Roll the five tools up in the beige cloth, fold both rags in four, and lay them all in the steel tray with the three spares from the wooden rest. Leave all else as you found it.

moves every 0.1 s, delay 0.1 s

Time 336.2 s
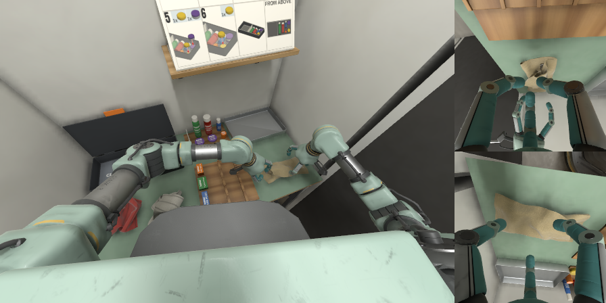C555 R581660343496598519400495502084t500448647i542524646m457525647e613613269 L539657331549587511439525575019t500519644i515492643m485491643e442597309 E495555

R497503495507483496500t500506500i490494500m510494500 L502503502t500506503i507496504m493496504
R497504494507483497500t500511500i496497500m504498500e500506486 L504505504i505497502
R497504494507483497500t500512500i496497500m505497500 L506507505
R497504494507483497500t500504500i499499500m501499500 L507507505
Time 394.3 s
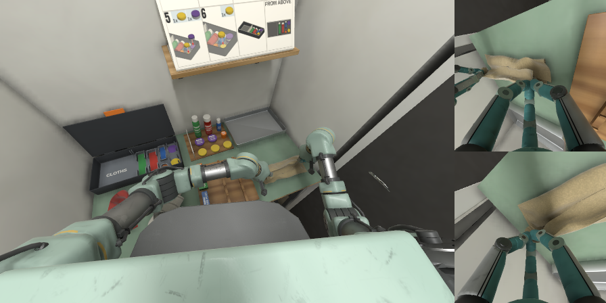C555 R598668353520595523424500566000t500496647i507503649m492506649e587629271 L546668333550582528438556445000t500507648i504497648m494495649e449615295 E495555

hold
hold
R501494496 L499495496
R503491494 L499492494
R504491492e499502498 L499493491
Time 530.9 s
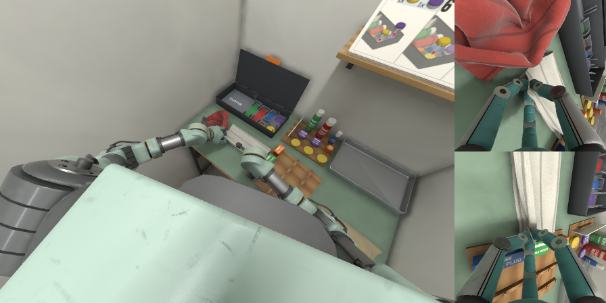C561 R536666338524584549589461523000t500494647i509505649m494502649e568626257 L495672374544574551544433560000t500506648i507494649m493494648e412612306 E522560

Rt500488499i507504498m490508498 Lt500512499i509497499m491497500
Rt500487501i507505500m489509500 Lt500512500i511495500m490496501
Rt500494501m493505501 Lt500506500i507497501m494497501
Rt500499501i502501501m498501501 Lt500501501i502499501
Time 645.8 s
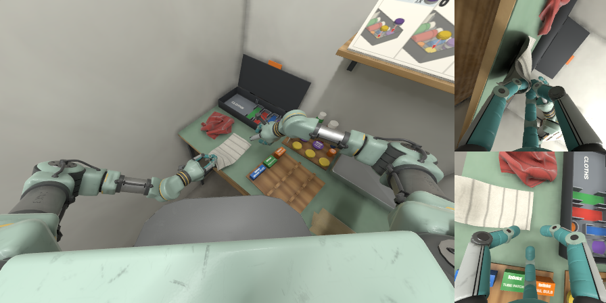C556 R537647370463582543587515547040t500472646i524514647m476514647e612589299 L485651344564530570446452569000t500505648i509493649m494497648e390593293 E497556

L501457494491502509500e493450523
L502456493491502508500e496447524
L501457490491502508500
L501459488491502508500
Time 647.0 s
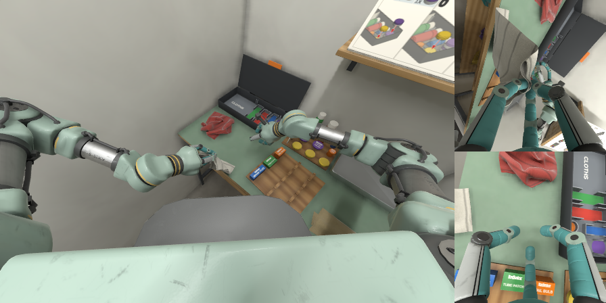C556 R537647370463582544587515547040t500472646i524514647m476514647e612589299 L486622328558557559458459581000t500505648i508493649m494497648e390559306 E497556

L503500488
hold
hold
hold
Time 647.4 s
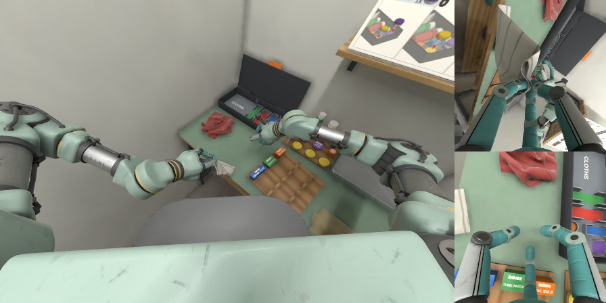C556 R537647370463582543587515547040t500472646i524514647m476514647e612589299 L487622324558557559458459581000t500505648i508493649m494497648e391562306 E497556

hold
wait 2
L498496498503500497500
L498495498504500496500
hold
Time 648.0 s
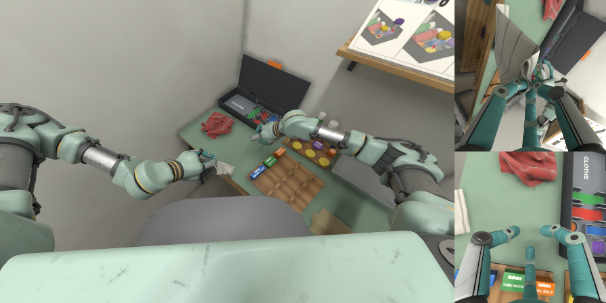C556 R537647370462582543587515547040t500472646i524514647m476514647e612589299 L487622324558556559458458581000t500505648i508493649m494497648e390562305 E497556

hold
hold
hold
L500499499
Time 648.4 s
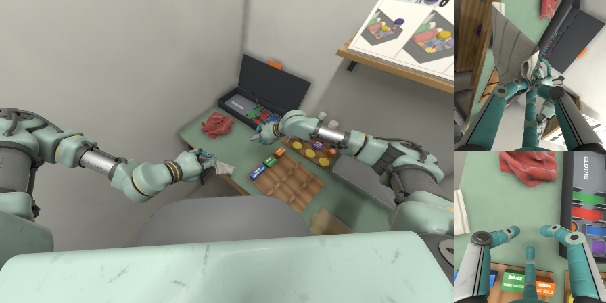C556 R537647370463582543587515547040t500472646i524514647m476514647e612589299 L487621324560553560457458580000t500505648i508493649m494497648e389564304 E497556

hold
hold
L499499500505500494500
L498498501510501488500
L497497500512501486500
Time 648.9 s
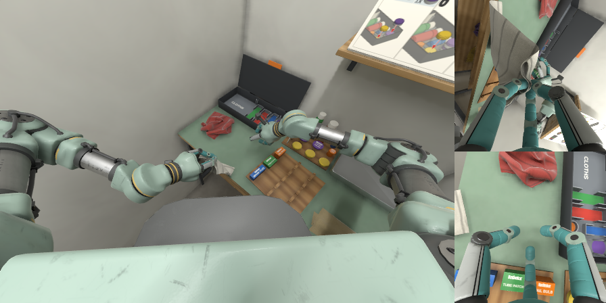C556 R537647370462582543587515547040t500472646i524514647m476514647e612589299 L487621325562547562455457578000t500505648i508493649m494497648e386568301 E497556

L496494498512501488500
L497491496511500489500
L498488497510500490500
L499485497510500490500e493511487
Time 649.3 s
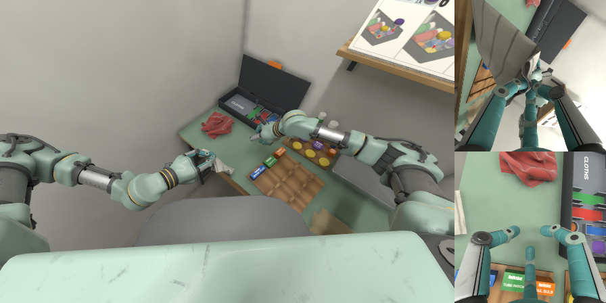C556 R537647370463582543587515547040t500472646i524514647m476514647e612589299 L486619325567532567450454573000t500505648i508493649m494497648e383574295 E497556

L499483497510500490500
L499484496510500490500
L499486495509500491500
L500492495506500494500
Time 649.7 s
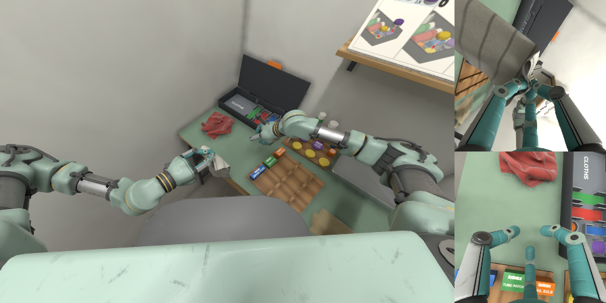C556 R537647370463582543587515547040t500472646i524514647m476514647e612589299 L486613324570515569444452567000t500505648i508493649m494497648e379579289 E497556

L501497496
L503503497500500500500
L503506497498500502500
L503509497497500503500
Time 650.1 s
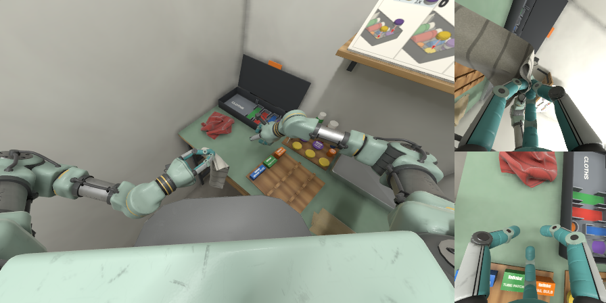C556 R537647370463582543587515547040t500472646i524514647m476514647e612589300 L486613323571512570443452566000t500505648i508493649m494497648e380581289 E497556

L502511497496500505500
L503514498495499506500
L503516499495499506500
L503520500495499506500
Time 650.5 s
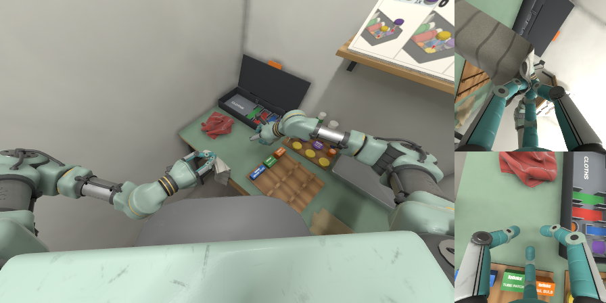C556 R537647370463582543587515547040t500472646i524514647m476514647e612589300 L487618323569519569445452568000t500505648i508493649m494497648e381581290 E497556

L503521501495499506500
L502516501e508500509
L501508500498500503500e506498507
hold
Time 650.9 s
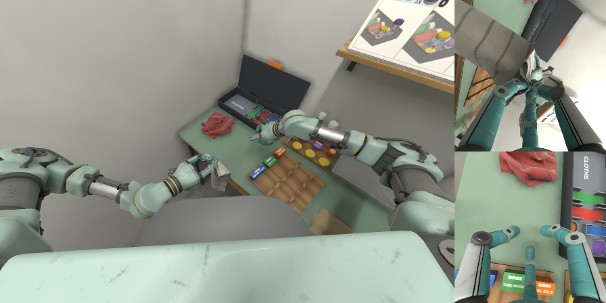C556 R537647370463582543587515547040t500472646i524514647m476514647e612589300 L488624323567527569447452570000t500505648i508493649m494497648e384583293 E497556

hold
hold
hold
hold
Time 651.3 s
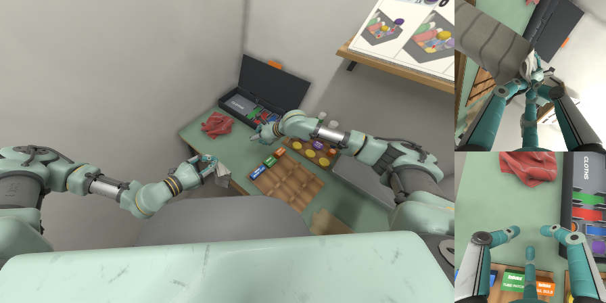C556 R537647370463582543587515547040t500472646i524514647m476514647e612589299 L488624323567528569448452571000t500505648i508493649m494497648e384582293 E497556

hold
hold
hold
hold
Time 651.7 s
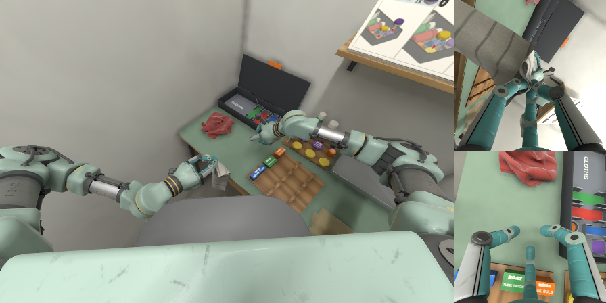C556 R537647370463582543587515547040t500472646i524514647m476514647e612589299 L488624323567528568448452571000t500505648i508493649m494497648e384582293 E497556

hold
hold
hold
hold
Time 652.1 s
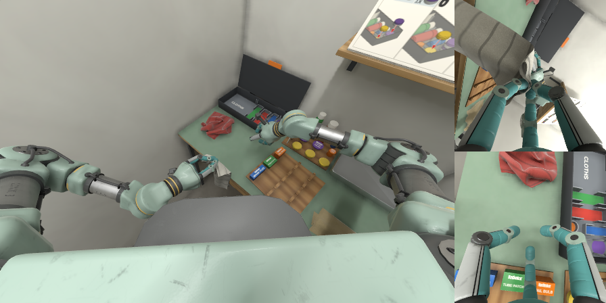C556 R537647370463582543587515547040t500472646i524514647m476514647e612589300 L488624323567528569448452571000t500505648i508493649m494497648e384582293 E497556

hold
hold
hold
hold
